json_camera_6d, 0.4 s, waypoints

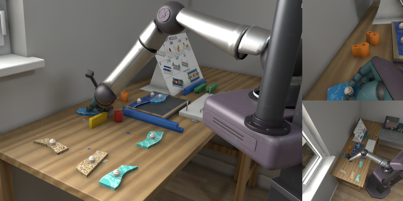R -250 32 1302, -68 48 56, 49 -27 83, 7, tips 15 30 124, 16 60 126, 6 44 74, -10 40 66, -21 39 60. Camera 522, 6 -94 -35
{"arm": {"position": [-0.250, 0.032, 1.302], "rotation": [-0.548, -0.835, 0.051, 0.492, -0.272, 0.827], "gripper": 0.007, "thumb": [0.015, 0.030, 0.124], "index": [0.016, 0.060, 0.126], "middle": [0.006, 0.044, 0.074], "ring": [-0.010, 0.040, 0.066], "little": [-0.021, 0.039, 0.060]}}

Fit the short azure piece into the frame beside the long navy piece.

{"arm": {"position": [-0.239, -0.008, 1.285], "rotation": [-0.549, -0.836, -0.005, 0.428, -0.286, 0.857], "gripper": 0.000, "thumb": [0.016, 0.039, 0.122], "index": [0.017, 0.052, 0.124], "middle": [0.006, 0.044, 0.069], "ring": [-0.010, 0.040, 0.060], "little": [-0.020, 0.040, 0.054]}}
